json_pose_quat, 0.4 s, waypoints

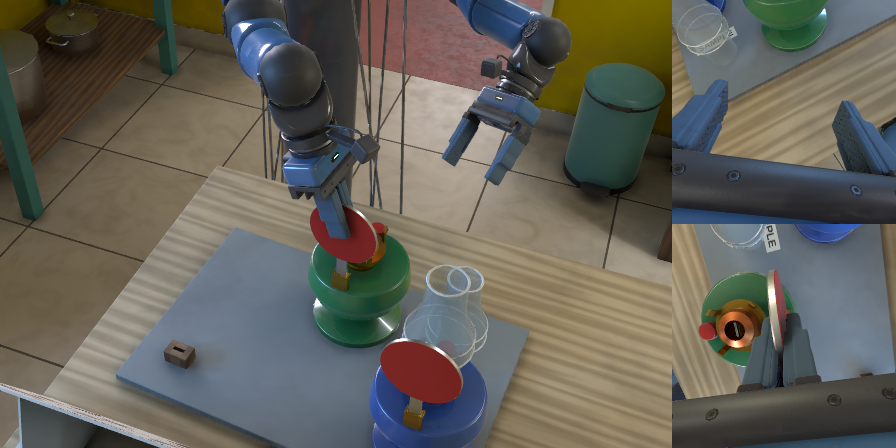R 672 -196 251, 24 25 -94, 72 -70 0, 8. L 524 64 185, 40 -63 -66, -91 -27 -30, 94. Base. Camera 1480 -463 1040, -70 22 -68, 28 96 3
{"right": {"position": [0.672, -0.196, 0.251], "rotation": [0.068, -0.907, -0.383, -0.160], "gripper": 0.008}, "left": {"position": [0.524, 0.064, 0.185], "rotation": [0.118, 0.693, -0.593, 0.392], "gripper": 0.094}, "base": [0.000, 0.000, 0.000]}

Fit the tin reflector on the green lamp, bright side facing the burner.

{"right": {"position": [0.672, -0.196, 0.248], "rotation": [0.066, -0.908, -0.383, -0.160], "gripper": 0.026}}
